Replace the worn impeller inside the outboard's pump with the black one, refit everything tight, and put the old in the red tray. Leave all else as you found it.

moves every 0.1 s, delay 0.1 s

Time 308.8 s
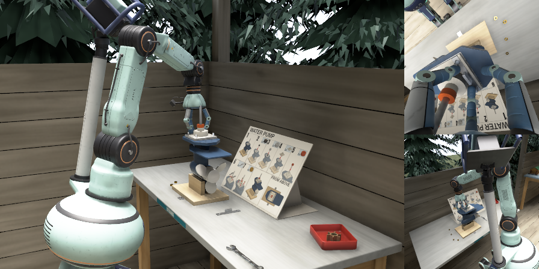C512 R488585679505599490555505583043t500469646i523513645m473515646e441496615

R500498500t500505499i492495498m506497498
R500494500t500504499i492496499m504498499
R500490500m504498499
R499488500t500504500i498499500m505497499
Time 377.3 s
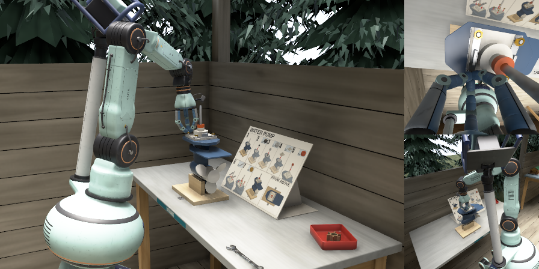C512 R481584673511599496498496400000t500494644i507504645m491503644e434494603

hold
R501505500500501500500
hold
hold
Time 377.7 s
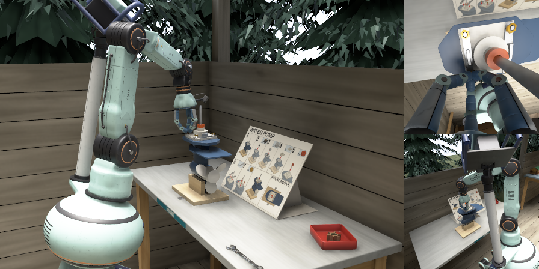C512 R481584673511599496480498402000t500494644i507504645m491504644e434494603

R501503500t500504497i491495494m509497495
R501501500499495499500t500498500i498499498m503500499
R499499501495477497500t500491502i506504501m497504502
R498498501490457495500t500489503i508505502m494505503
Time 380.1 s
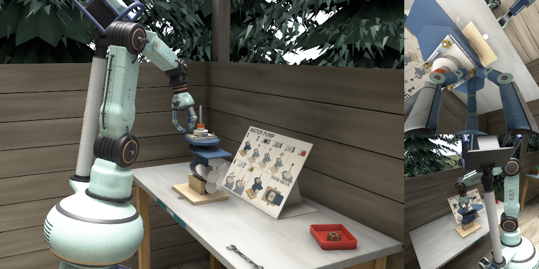C512 R481583673519598493423519561020t500482647i516509647m485509646e435494602

R500501500489445504500
R500500500489444504500
R500500500489446504500
R500500500489446504500
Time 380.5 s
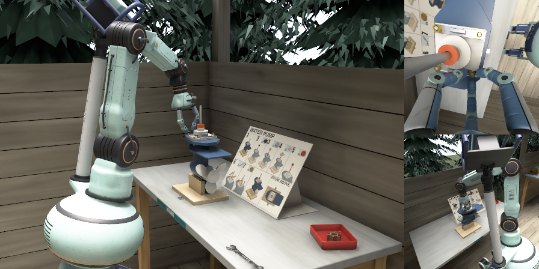C512 R481583673519598493404518481020t500482647i516509647m485509646e435494602

R501503500490446505500
R502507499491451505500
R501505499495469504500
hold
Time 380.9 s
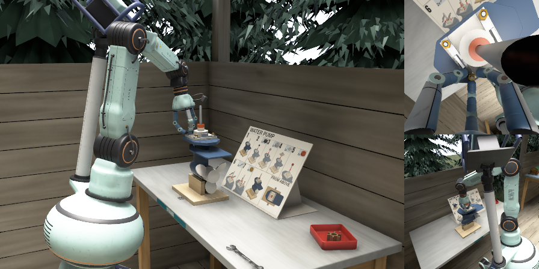C512 R481585673518598493442505418019t500483646i516509647m485509646e435494603

R500501500500498500500
hold
hold
Rt500505500i496497500m503498501
hold
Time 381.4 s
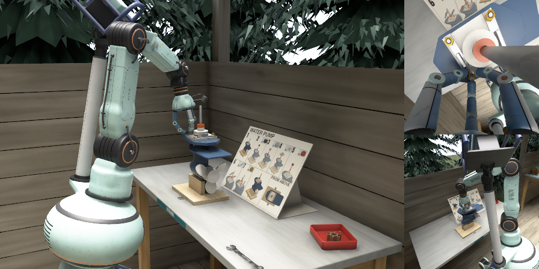C512 R481585673518598494446504416019t500483646i516509647m485509646e435494603

Rt500505500i496497500m504498500
Rt500500499i495498500m505497500
Ri499500500
Rt500500499m506496499
Rt500499500m507496499
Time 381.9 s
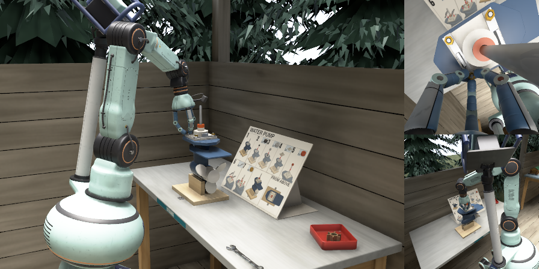C512 R481585673518598494446504416013t500486646i512507648m488508648e434494602

Rt500501500i496498498m504497498
Rt500505498i490495495m509494494
Rt500509496i486492492m514491491
R502502500502513498500t500510495i485492491m516490490
R502502501506535496500i486492492
R502502501509549498500t500506497i490495495m513490492
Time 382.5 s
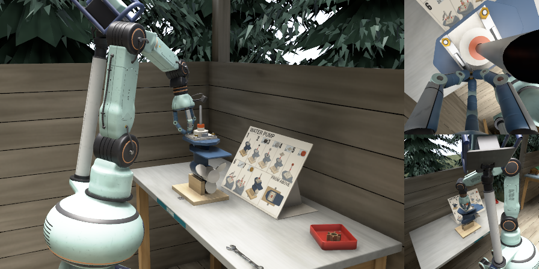C512 R481585673518598493434507425008t500489645i508504644m489509648e435494602

R503503501510553502500t500501500i492497497m511490493
R504503501510556503500i491497496m511490493
R503503501509557500500t500502499i490497495m511490493
R503503501508556498500t500503499i488497495m512489492
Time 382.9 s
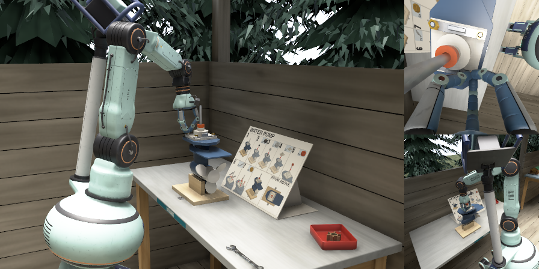C512 R481584673511599495401511497003t500492643i509501644m492509646e434494603

R502503501507556497500t500503499
R503504500506555497500t500502499i489498495m508490494
R503504500506557497500t500498501i494501498m502494498
R503504499507556497500
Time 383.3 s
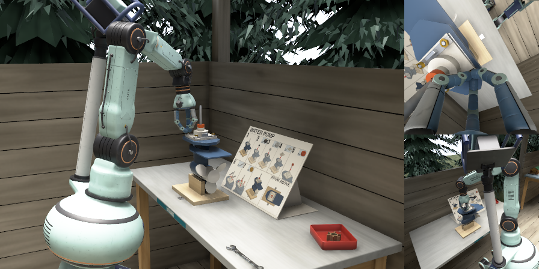C512 R481584673511599496432511572002t500492643i509501645m495508645e434494603

R502504499507556497500t500499500i492501497m504494497
R502504499506556498500t500501500i491500497m505493497
R502504499506557498500t500501499i490499496m506493496
R502504499506556497500t500502499m507492495
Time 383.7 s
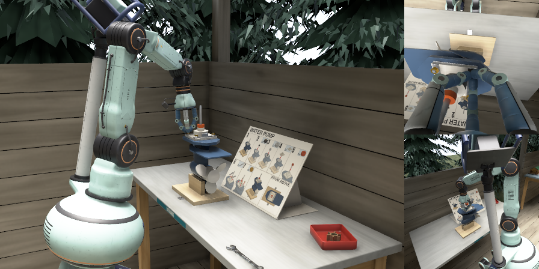C512 R481584673511599496509503600001t500492643i509501644m495507645e434494603

R502505499506555497500t500503499i489498495m508492494
R501504499507556497500t500504498i488498494m509492493
R501504499507556498500
R501505499506557498500
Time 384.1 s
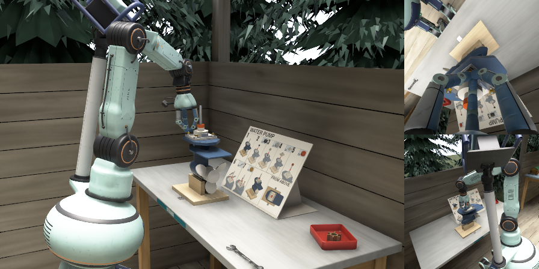C512 R481584673512599496579493561001t500492643i509501644m495506645e434494603

R501505499506557497500
R501504500506556497500
R500504500507556497500
R500504500507556497500
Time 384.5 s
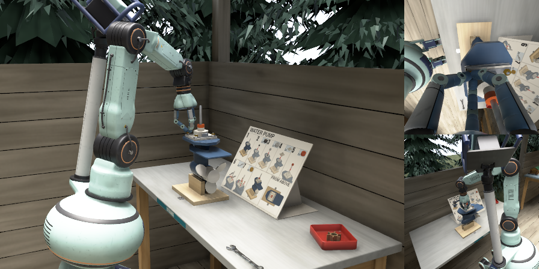C512 R481584673511599496597488480000t500492642i508502644m494506645e434494603

R501504500506556497500
R501504501506556498500
R501504501507556497500
R501504501507556497500
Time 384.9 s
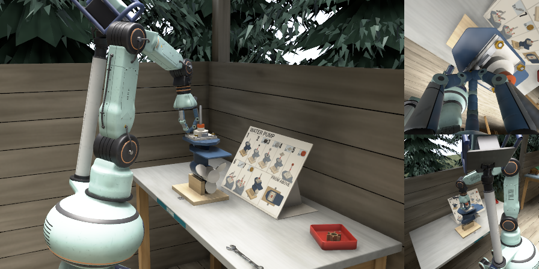C512 R481584673511599496550491414000t500492643i508502644m494506645e434494603

R501504501507556497500
R501504501505544498500t500503499i489496494
R501504502502521499500
hold
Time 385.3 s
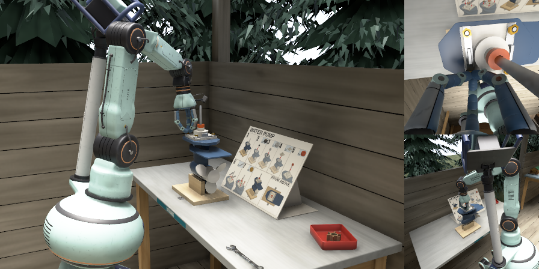C512 R481584672511599496483498402000t500492643i508502645m494506644e434494603

hold
R502503501
R502501501500496499500t500499500i493498496m505494496
R501499502495478497500t500494502i501503500m497499500
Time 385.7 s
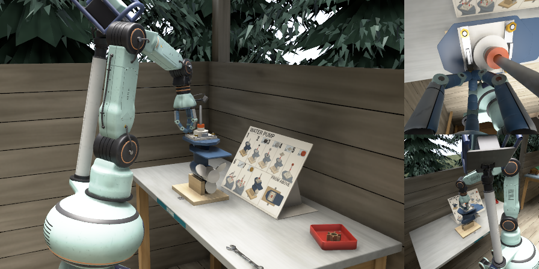C512 R481584672512599495484497401000t500492643i507502645m494507645e434494603

R499497502491458495500t500491504i507506502m492502502
R499498502490448497500t500491504i509506503m491503502
R499499500490446502500t500495502
R500500500489445504500i503502501m497501501
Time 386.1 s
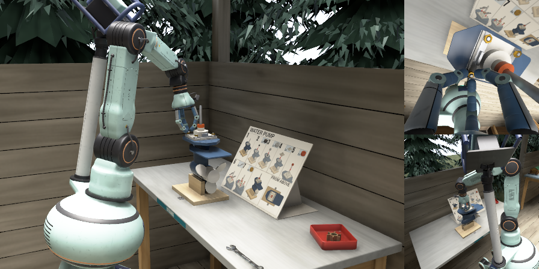C512 R481583673519598493543485411016t500483647i513508646m486508646e435494602

R501500500489446504500
R500500500489446504500
R500500500489446504500
R500500500489446504500
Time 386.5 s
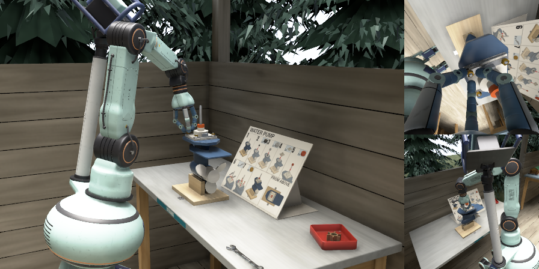C512 R481583673520598493594479475019t500482647i515509647m485509647e435494602

R500500500489445504500
R500500500489446505500
R500500500488445505500
R500500500489446504500
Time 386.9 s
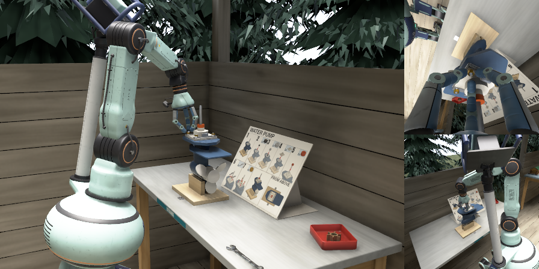C512 R481583673519598493582488555019t500482647i515509647m485509647e434494602

R500500500489445504500
R500500500489445504500
R500501500489445504500
R500501500489445504500
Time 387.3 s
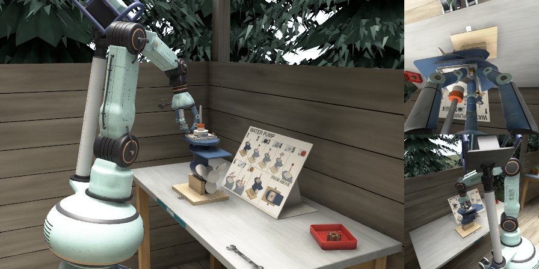C512 R481583673520598493514504599019t500482647i515509647m485508647e435494602

R500500500489446504500
R500499500489446504500
R500500500489446504500
R500500500488445504500
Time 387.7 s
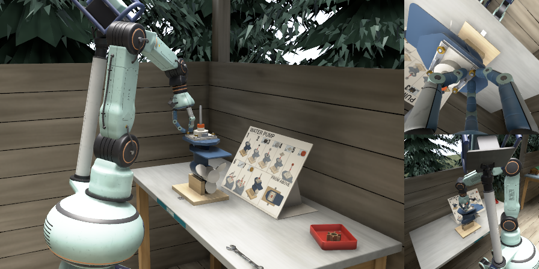C512 R481583673520598493429519568019t500482647i515509647m485508647e434494602

R500500500488446504500
R500500500489445505500
R500500500489445505500
R500500500489446504500
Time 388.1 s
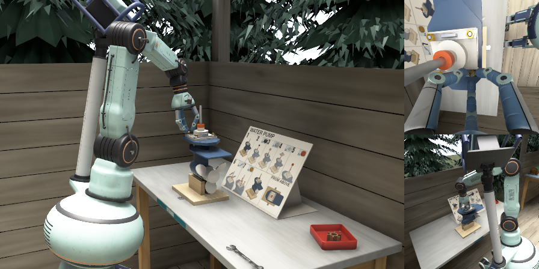C512 R481583673519598493402519501019t500482647i515509647m485508647e435494602

R500501500490446504500
R501504500490446505500
R502507499491451505500
R501505499495469503500
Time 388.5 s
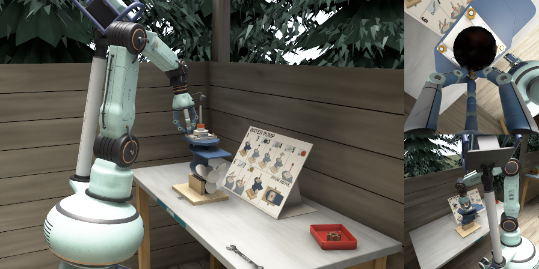C512 R481584673518598493432508428019t500483647i515509647m485508647e435494602

R500502500498489501500
hold
Rm500502500
Rt500506500i495497500m505499500
hold
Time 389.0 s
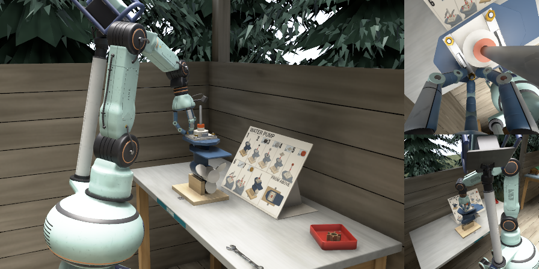C512 R481585673518598493446504416019t500482647i515509647m485507646e435494603

Rt500506500i495497500
Rt500501500i499499499m505498500
Rm506498500
hold
Rt500501499m507497499
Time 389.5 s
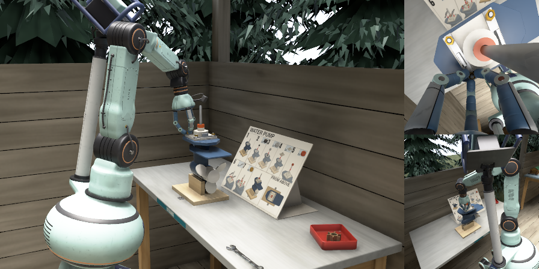C512 R481585673518598493446504416013t500487647i513507647m486506648e435494603

Rm508497498
hold
Rt500503498i497498498m506498497
Rt500507497i491495496m511495494
Rt500511495i487493493m516492491
R502502499501504499500t500507497i490495495m514494493
R502503499504523497500t500504498i495498497m511495494
R502503500508544497500t500501500i495498498m513494494
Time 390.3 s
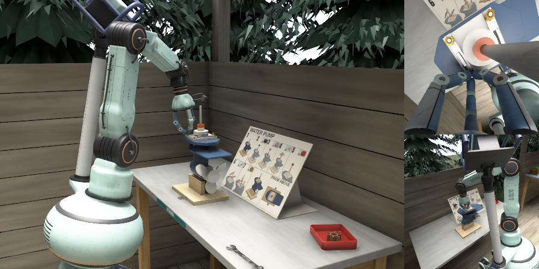C512 R481585673518598494444505417005t500494644i509504645m487506648e435494603

R502503500510554500500i494498497m513493493
R503503500510555503500t500503499i492497497m513491493
R503503500509555502500i491497496m513491492
R502503500508555499500t500504498i490496495m514491492
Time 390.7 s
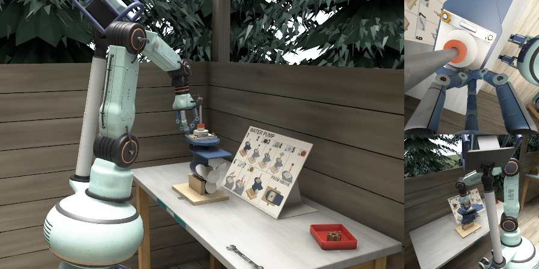C512 R481585673512599495402511485004t500493644i510503645m490507647e435494603

R502503500507557497500t500505497i488496494m515490491
R502503500507558497500
R501504500507558497500t500503498i489499495m509495495
R501505499506557497500m510494494
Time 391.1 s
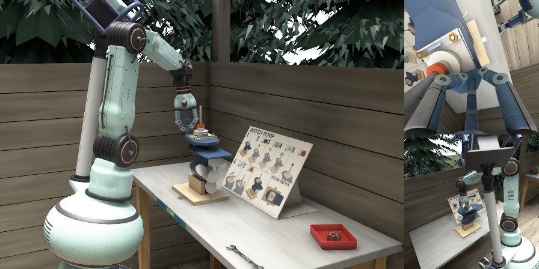C512 R481584673511599496418512556000t500494644i511501645m494504645e434494603

R501505500506555498500t500504498i488498494m511494493
R501504500507556498500i487497494m511493493
R501504500507557497500
R501504500506556497500
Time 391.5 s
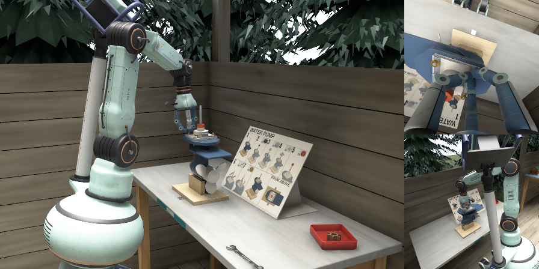C512 R481584673511599496488505599000t500494643i511501644m494504645e434494603

R501504501506555498500
R501504501507555497500
R501504501507557497500
R501504501507558497500
